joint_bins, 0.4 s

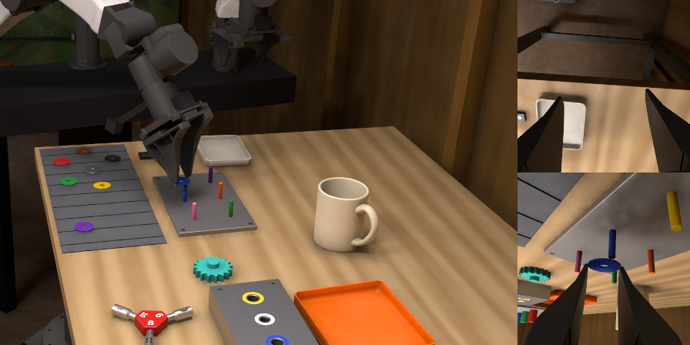R joints 25 54 54 34 89 0, 606 -48 880, 56 27 -79, -42 91 1, 28. L joints 18 7 100 73 90 18, 308 207 963, 0 1 -100, -1 100 1, 75. Camera 1799 -567 1493, -79 44 -42, 46 89 7

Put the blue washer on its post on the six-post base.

130 130 127 128 129 129 85 128 128 128 128 128 128 255
